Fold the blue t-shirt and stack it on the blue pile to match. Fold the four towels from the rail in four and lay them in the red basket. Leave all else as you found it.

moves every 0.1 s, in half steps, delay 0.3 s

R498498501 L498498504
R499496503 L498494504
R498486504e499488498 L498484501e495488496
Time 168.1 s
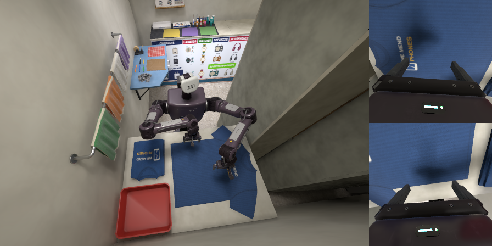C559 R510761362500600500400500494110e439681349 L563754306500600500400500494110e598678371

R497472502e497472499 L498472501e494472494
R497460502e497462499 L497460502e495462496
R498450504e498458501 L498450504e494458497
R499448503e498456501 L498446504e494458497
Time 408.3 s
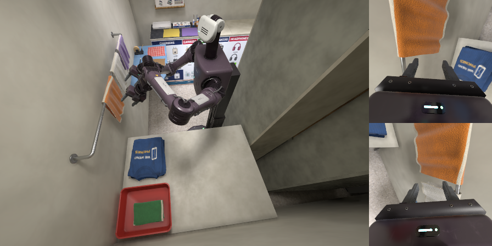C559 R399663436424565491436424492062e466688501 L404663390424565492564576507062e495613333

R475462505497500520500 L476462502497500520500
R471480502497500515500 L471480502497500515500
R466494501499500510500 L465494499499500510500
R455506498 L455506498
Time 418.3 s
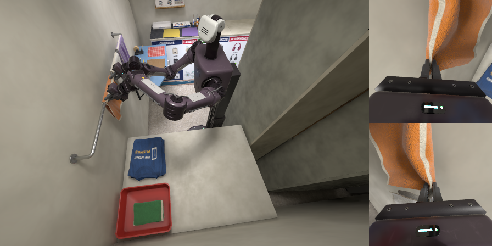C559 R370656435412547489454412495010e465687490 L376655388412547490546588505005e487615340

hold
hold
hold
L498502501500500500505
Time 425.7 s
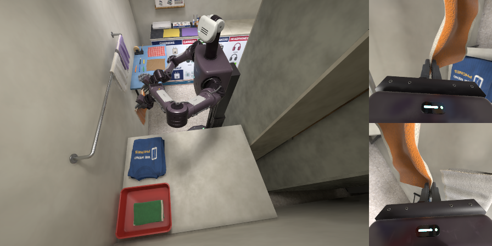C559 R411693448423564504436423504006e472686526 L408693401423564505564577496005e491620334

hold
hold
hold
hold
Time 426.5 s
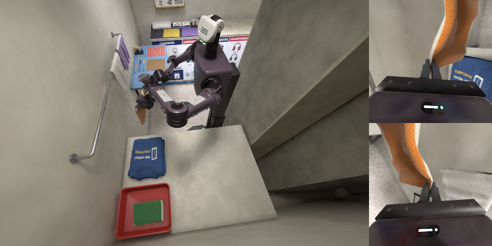C559 R411693448423564504436423504006e472686526 L408693401423564505564577496005e491620334

hold
hold
hold
hold
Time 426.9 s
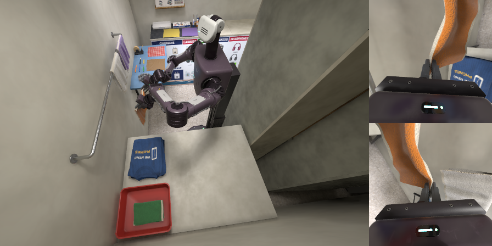C559 R411693448423564504436423504006e472686526 L408693401423564505564577496005e491620334

hold
hold
hold
hold
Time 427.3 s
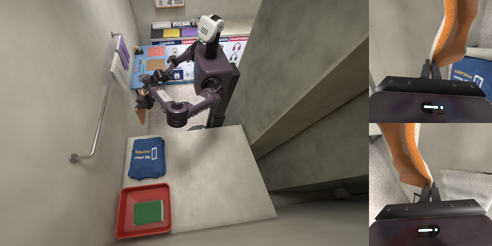C559 R411693448423564504436423504006e472686526 L408693401423564505564577496005e491620334

B501499504
B502498510
R503498501 B503497516
B504496521
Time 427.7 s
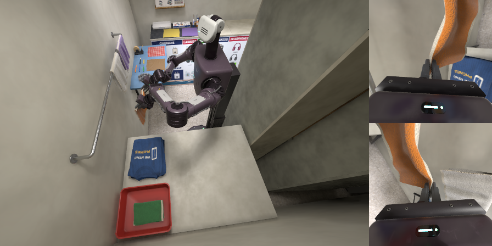C559 R411693448423564504436423504006e472686526 L408693401423564505564577496005e491620334

B506495526
B507493532
B508492538
B509492543
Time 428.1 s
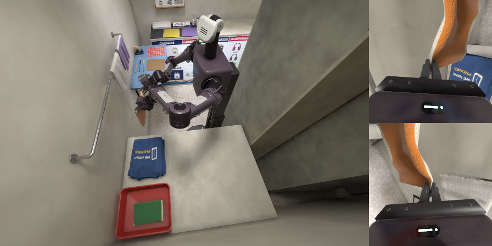C559 R409693443423564501436423501006e467686524 L409693396423564501564577499005e494620332

B510491547
B511490552
B512489557
B513488561
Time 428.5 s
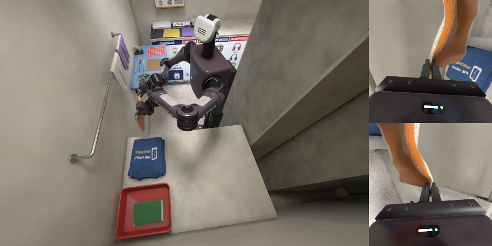C559 R406693429424564492436423494006e454686516 L411693383424564492564577506005e503620329

B514487565
B515487569
B516486571
B516486574
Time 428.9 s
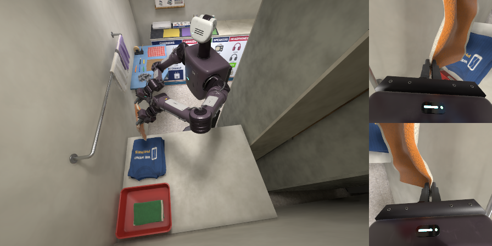C559 R405693408426564479438423483005e437686502 L417693363426564479562577517005e518620326

B516486577
B517485579
B518484580
B518484582
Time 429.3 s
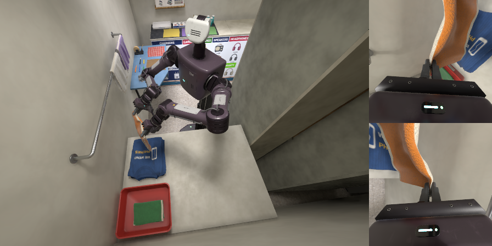C559 R407693382433564463443423470005e418686480 L430693340433564464557577530005e536620327

B518485583
B518485584
B518484584
B518484583
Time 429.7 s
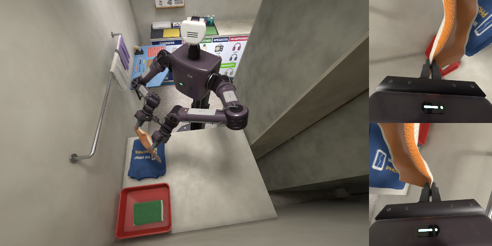C559 R418693353444564448453423457005e404686452 L450693319444564448548577543005e556620332

B518484583
B518485582
B518485580
B517485578
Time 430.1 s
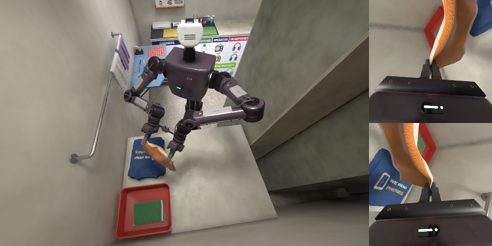C559 R434693330457564436464423447005e398686419 L473693304457564437537576553005e575620342

B516485576
B516486573
B515487569
B514487567
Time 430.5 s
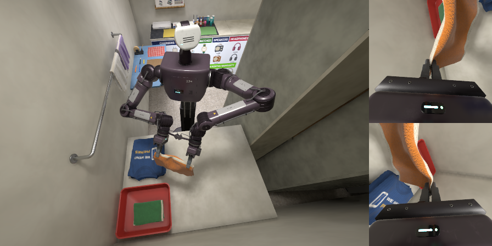C559 R459693308477564427480423439005e399686387 L504693294476564427520576561005e590620357

B513488563
B513489559
B512489555
B511490550
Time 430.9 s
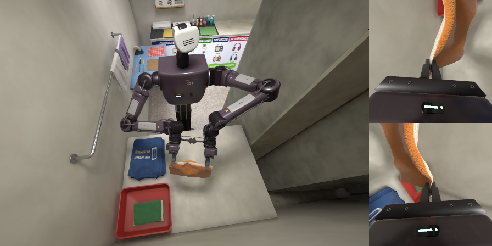C559 R480693297491564424492423436005e407686360 L527693292491564424508576564005e600620372

B509491545
B508492540
B507493535
B507494530
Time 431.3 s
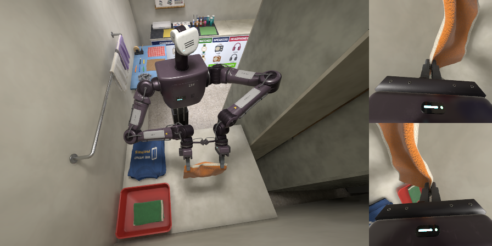C559 R503693290506564424505423436005e417686340 L550693294506564424495576564005e606620386

B505495525
B504496518
B503498512
B501499507
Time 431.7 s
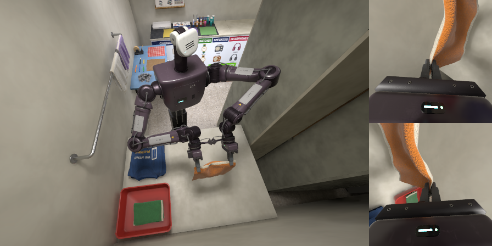C559 R516693289514564425511423437005e426686328 L562693298514564425489577563005e608620395

hold
hold
hold
L498498501
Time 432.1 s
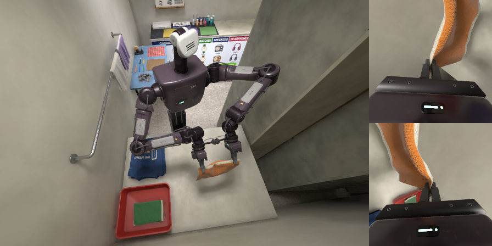C559 R522693288518564425514423437005e429686324 L568693299518564426485576563005e608620398

hold
hold
hold
hold
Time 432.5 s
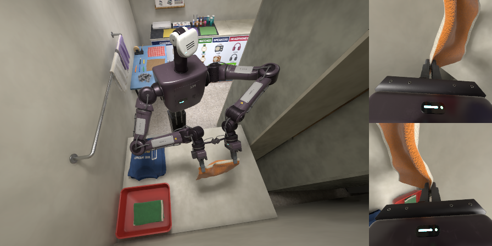C559 R522693289518564425514423438005e429686325 L568693300518564426486577563005e608620398

hold
hold
R499506503e504512502 L498504501e499508498
R499516503e504522502 L498516501e499520498
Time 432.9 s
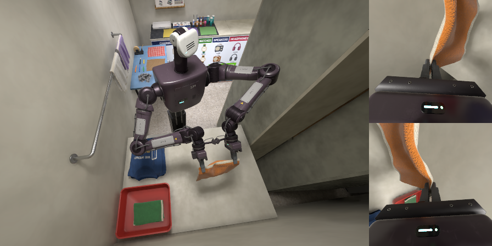C559 R522693289518564425514423438005e429686325 L568693300518564426486576563005e608620398

R499528503e504534502 L499528503e499532498
R498538501e504542502 L499538503e499540498
R499546503e502548503 L499546503e500546496
R499548503e500548504 L498548501e500548496
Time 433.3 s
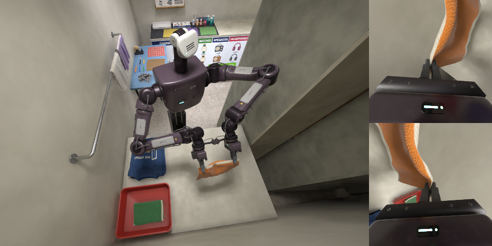C559 R522695289518564425514423438005e429688325 L568694300518564426486577563005e608622398

R499546503e500546504 L497546502e500546496
R498538504e504544502 L498538504e499542498
R498536504e504546502 L499534503e499540498
R499538503e505546504 L499536503e499542498
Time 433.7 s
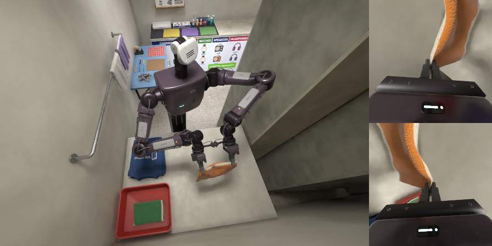C559 R522705289518564425514423438005e429697325 L568705300518564426486576563005e608631398

R499538503e505544504 L499538503e499542498
R499536503e505544502 L499536503e499540498
R499538503e504546502 L498538501e499542498
R499538503e504546502 L498538501e498544497
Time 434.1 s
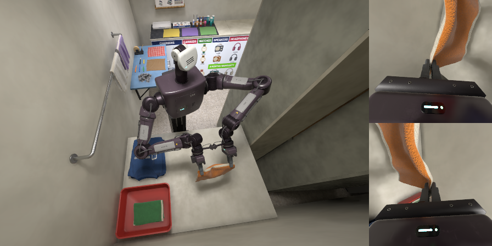C559 R522715289518564425514423438005e429706325 L568714300518564426486577563005e608640398

R499538503e504546502 L499538503e499542498
R499540503e504546502 L498540504e499542498
R499540503e504546502 L498540504e499544498
R499536503e504546502 L498538501e499542498
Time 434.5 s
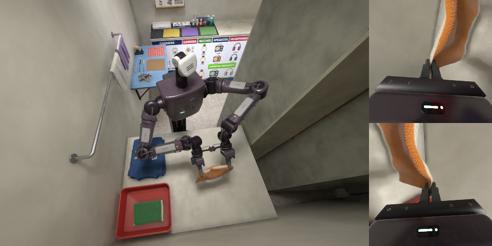C559 R522724289518564425514423438005e429715325 L568723300518564426486576563005e608649398

R499530503e505544502 L498530501e499538498
R498522504e507536501 L499520503e498530501
Re505520502 L499508503
hold
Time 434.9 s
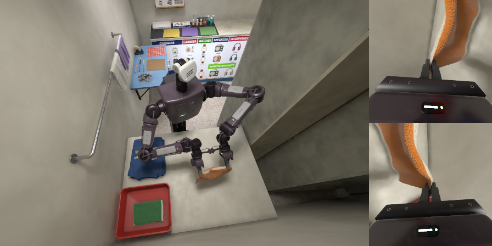C559 R522733289518564425514423438005e429725325 L568733300518564426485577563005e608658398

hold
R499502503
hold
hold
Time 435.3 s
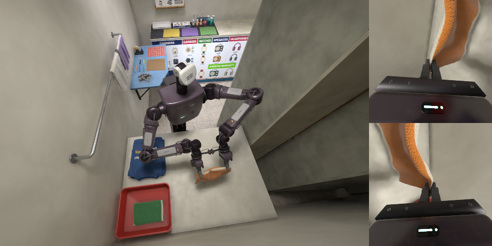C559 R522735289518564425514423438005e429729324 L568735300518564425485577563005e608662398

hold
hold
hold
hold
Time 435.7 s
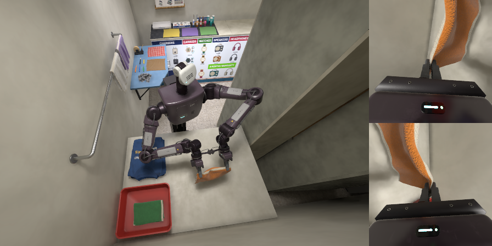C559 R522736289518564425514423438005e429729325 L568735300518564426485577563005e608662398

hold
hold
R490498494500502500500 L491498492500502500500
R479498487500504500500 L481498479500504500500
R469500478500506500500 L471500466500504500500
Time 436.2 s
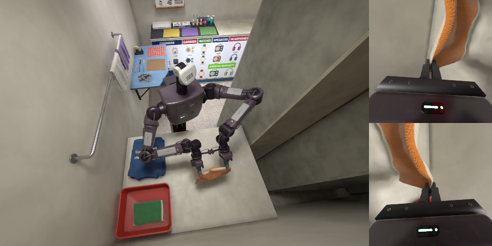C559 R522736289518564425514423438005e429729325 L568735300518564426486577563005e608662398

R461500472500508500500 L462500457498506501500
R454502464500510500500 L458500450498510501500
R452500460498510501500 L457500444500512500500e468504456
R451502459499512503500 L456500438500512500500e462502453
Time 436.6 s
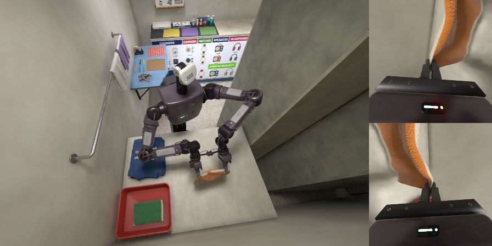C559 R518735286516564425512423437005e427729326 L564736295516564425487576563005e606662394

R452504456500514500500 L455502436500512500500
R454504455500514500500 L457504432498514501500
R457504456498516501500 L459504431498514501500
R463506454498516501500 L464504433500514500500
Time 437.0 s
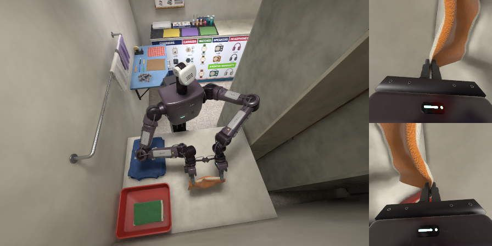C559 R508736276509564424508423436005e422731329 L555736282510564424493576564005e599663384

R468508456500514500500 L469506437500516500500e458516462
R475508459500514500500 L473508440498516501500e460518465
R478508462498514501500 L479508443498514501500
R486510467500512500500 L485510449500512500500
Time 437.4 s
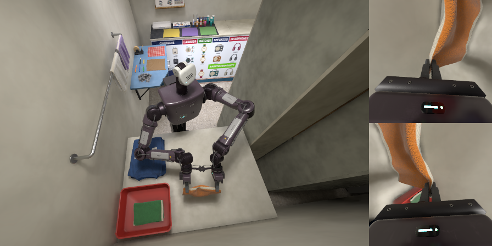C559 R499737267502564423501423436005e420732330 L546737268503564424498576564005e590667375

R492512470500510500500 L488512454500510500500
R495520475499508498500 L492520461498508501500
R495524480499506498500 L497526470498506501500
R499524487500504500500 L499524478499504498500
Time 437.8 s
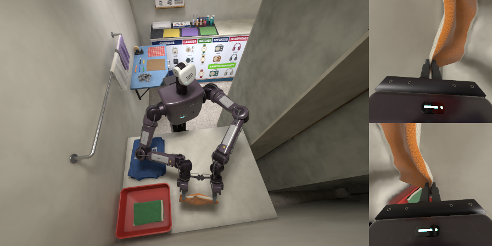C559 R493740256493565424495424436005e422733330 L540740252493565424506576564005e581671368

R501518493 L499520487499504498500
R500522500500502500500 L501524497502502499500
R502528508502502499500 L502530508
R503532514 L503532514502500499500
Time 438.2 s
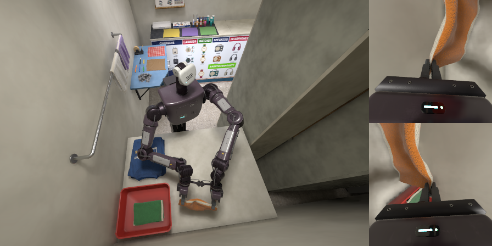C559 R492746251489565424491424436005e424735331 L539745244490564424508576564005e575677364

R504534519502500499500 L505534520
R502534524 L505534525502502499500
R506536531502500499500 L506538531e510514501
R505538534502500499500 L504538535502500499500e508508502
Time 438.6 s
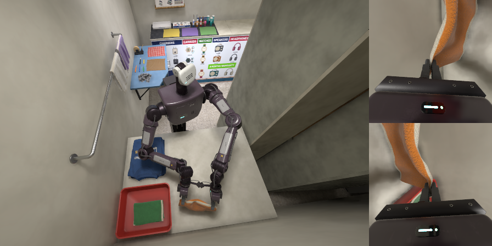C559 R492751251489565425491424435005e424736333 L539751244489565425509576565005e574681363

R504538535502502499500 L505538536502500499500
R505538536502502499500 L506540538503500501500
R508540539503500498500 L506540538503500501500
R507540542 L506540540
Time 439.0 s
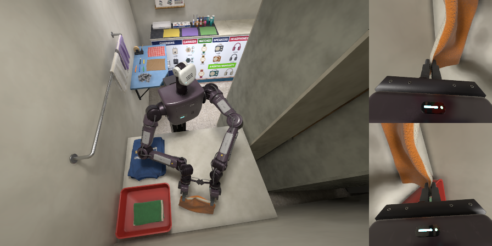C559 R493761257489566426491425434005e422737335 L540761250489566426510575566005e577683364

R507540542503500501500 L507540542502502499500
R507538542e508504498 L508540543503502498500
R507538544503500501500 L506540543
R507538544 L506540543502500499500
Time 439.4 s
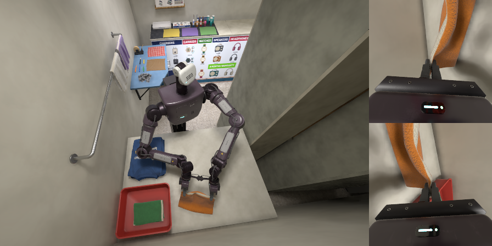C559 R494770265490568427490427433005e420737336 L541770258489568427509574567005e582686367

R507536544502502499500 L507538544e512512509
R508536546 L507536544503500501500
R508534543502500499500 L507534544e517522513
R508534543 L506534543e523532521
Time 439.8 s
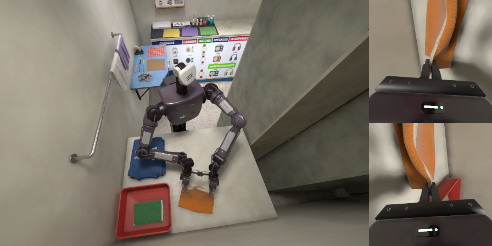C559 R495778273489569428490427432005e420736334 L542778266489569428510573568005e586689369

R508530543 L506532540
R505528541 L506528540
R504528539 L504528539e513524515
R506524538 L505526536e517532522
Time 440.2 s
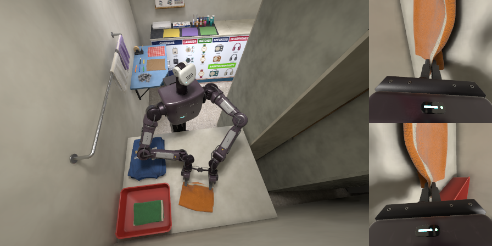C559 R497788283489569429490428431005e422735332 L544788276489570429510572569005e591693373

R505522536 L504524535
R505520534 L506522531
R503518530 L504518528
R501508518 L501510518
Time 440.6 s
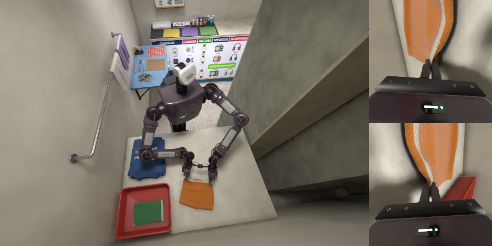C559 R498794291489569429490428431005e425733329 L545794284489570429510572569005e595698378

R500502509
hold
hold
R500498509502500499500 L500498509
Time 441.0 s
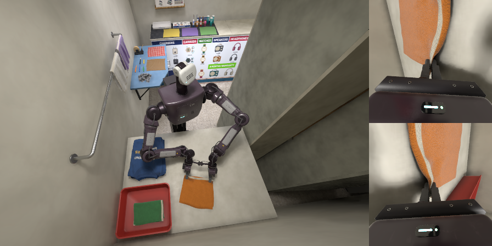C559 R499798296489569429490428431005e428732328 L546798290489569429510572569005e597700380

R503498517 L502500515502500499500
R502498520502500499500 L504500519
R503498517503500501510 L504500516502500499510
R502498512502500499509 L501498511502500499509
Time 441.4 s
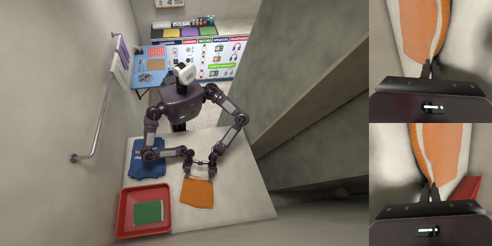C559 R499798297489570429490429431005e428733328 L546798291489570429510572569005e597700380

R499496507500500500521 L498496505502500499521
R498494504502500499500 L499494503502500499500
R500494504504500500500 L499494503504500500500
R500496509504500500500 L499494507504500500500
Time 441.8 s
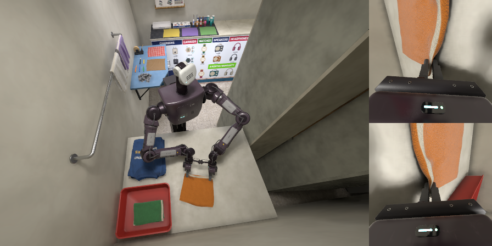C559 R500798300490571430490429430005e429732327 L546798293490571430510571570015e598700381

R501494511504500500500 L501494511504500500500
R501496518508500498500 L502498515509500500500
R504496523512500498500 L502498520512500498500
R503496526515500498500 L502496524514500497500
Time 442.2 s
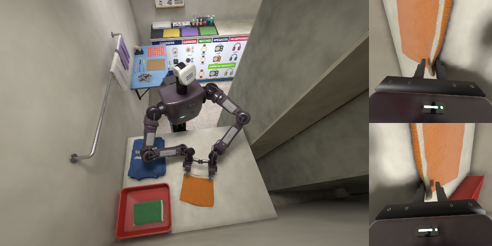C559 R500798301490573432490431428026e428732328 L546797294490573432510569572026e599699381

R502496529517500497500 L504494528517500497500
R503494530519500496500 L506492531520500498500
R503488530521500497528e498530533 L506488531521500497528
R502478520520496498500e498524529 L502478524520496498500e493474488
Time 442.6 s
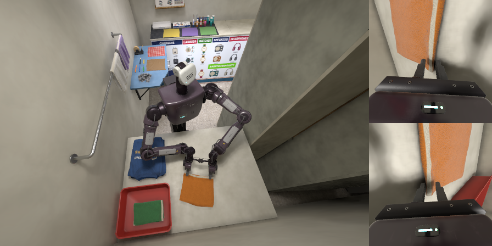C559 R501797305491579440489439421026e426736332 L547797298491579439511561578026e599697382

R501468506515492498500e492518527 L501468518517492497500
R499464498515490498500 L499466514517490497500
R498466497515490498500 L499468514518488499500
R501474493513486502500 L500474509514486501500
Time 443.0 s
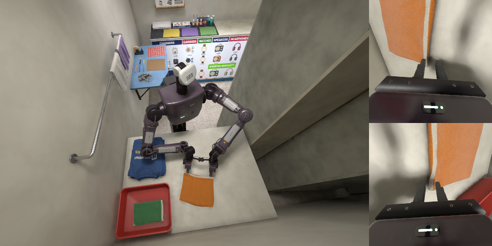C559 R501794310494588452489452413033e423742339 L548793304494587452511549587026e600692381

R501480486511482503500 L500480504512482500500
R503484480509480504500 L499484503510480501500
R501484474506478503500 L495484503509478504500
R501484465506476503500 L495484503507476505500
